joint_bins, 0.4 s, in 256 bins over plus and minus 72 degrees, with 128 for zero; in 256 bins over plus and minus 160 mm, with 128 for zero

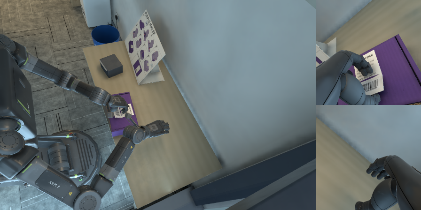R joints 47 45 -52 97 29 -52 41, 591 -225 907, 28 5 -96, 95 14 28, 67, tips 15 6 124, 21 88 125, 4 87 125, -13 88 122, -28 90 109. L joints 36 -1 -52 99 0 -104 57, 436 -43 870, -9 -1 -100, -99 -10 9, 46, tips 15 -11 124, 23 -71 124, 6 -73 125, -10 -40 65, -22 -39 59. Torso joints 323. Base. Camera 316 -550 1862, 30 42 -86, 92 -37 14

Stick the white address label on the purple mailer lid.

128 128 128 128 128 128 128 177 128 128 128 128 128 128 128 128 128 128 128 128 128 128 128 127 128 127 130 127 127 129 148 128 128 129 128 121 128 128 122 128 128 128 128 128 128 128 128 128 128 128
